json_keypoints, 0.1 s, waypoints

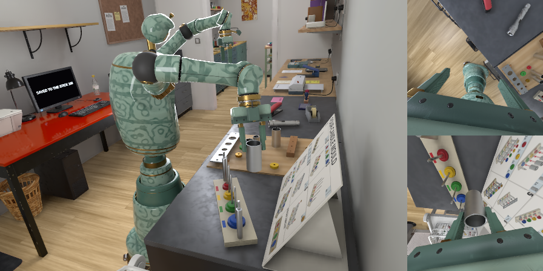R 288 -680 216, -6 -34 -94, 99 -17 0, 45. L 474 110 368, 0 0 -100, 0 -100 0, 110. Base. Camera -3 -1360 569, 19 90 -38, 97 -24 -8
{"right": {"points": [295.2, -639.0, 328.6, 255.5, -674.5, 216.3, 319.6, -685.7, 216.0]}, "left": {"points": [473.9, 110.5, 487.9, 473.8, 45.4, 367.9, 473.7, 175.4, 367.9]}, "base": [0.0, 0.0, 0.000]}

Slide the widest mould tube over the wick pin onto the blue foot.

{"right": {"points": [245.1, -685.6, 342.2, 203.5, -716.2, 230.4, 255.5, -734.5, 229.7]}, "left": {"points": [474.0, 110.5, 488.0, 474.0, 45.5, 368.0, 473.9, 175.5, 368.0]}, "base": [-0.1, 0.3, -0.001]}
